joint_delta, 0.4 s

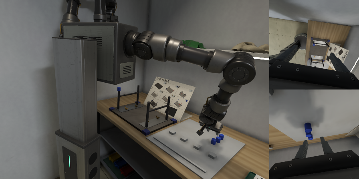R joints 36 84 -105 104 24 -30 95, 377 -599 89, 67 -19 -72, 27 96 0, 43. L joints 159 21 -134 97 -78 59 30, 450 260 644, 0 0 -100, 90 -44 0, 110. Torso joints 877. Base. Camera -601 -594 573, 83 47 -29, 51 -86 6

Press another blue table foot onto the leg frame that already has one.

R504460464443532481549500 L500501501502500499501500 B500500500
